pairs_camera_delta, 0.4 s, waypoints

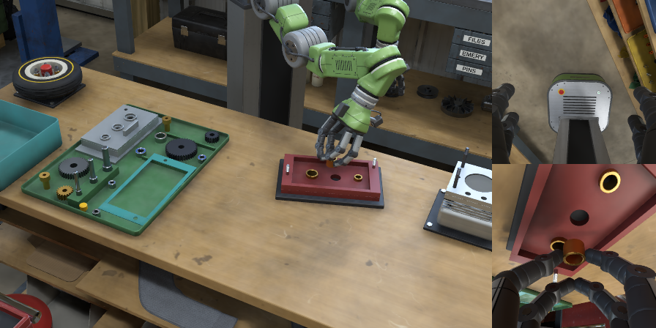R 195 -19 1530, -47 81 33, 44 55 -71, 20, tips 18 -17 147, 18 19 146, -18 6 145, -18 -6 145. L 389 -201 1883, -2 80 60, -84 31 -44, 126, tips 18 74 147, 18 -74 147, -18 -74 147, -18 74 147. Base. Camera 984, 2 -80 -60

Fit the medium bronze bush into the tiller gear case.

R: position x=+15 y=+21 z=+14 rotation rx=-0.2 ry=+0.1 rz=-0.6 grip=-15 thumb thumb_x=+0 thumb_y=+10 thumb_z=-4 index index_x=+0 index_y=-15 index_z=-5 middle middle_x=+0 middle_y=-11 middle_z=-5 ring ring_x=+0 ring_y=+11 ring_z=-5 | L: position x=+0 y=+0 z=+0 rotation rx=-0.1 ry=+0.0 rz=+0.0 | base forward=+0 left=+0 turn_left=+0.0
